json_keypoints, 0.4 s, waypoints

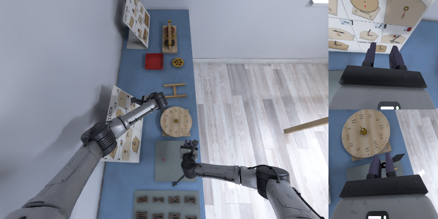R 333 -141 124, 79 -10 -61, -12 -99 1, 14. L 530 150 212, 9 72 -69, 99 -12 0, 36. Base. Head 0 69. Camera 216 0 984, 36 0 -93, 0 -100 0
{"right": {"points": [238.6, -129.5, 197.5, 334.9, -124.5, 124.0, 330.9, -158.1, 124.3]}, "left": {"points": [519.8, 63.7, 294.8, 557.8, 146.2, 211.5, 502.5, 152.9, 211.6]}, "base": [0.0, 0.0, 0.000], "head": [0.001, 1.202]}

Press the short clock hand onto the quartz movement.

{"right": {"points": [316.1, -153.1, 199.0, 398.7, -107.0, 124.5, 406.6, -125.3, 124.6]}, "left": {"points": [520.0, 63.6, 294.9, 558.0, 146.0, 211.6, 502.7, 152.7, 211.7]}, "base": [0.1, 0.0, 0.000]}
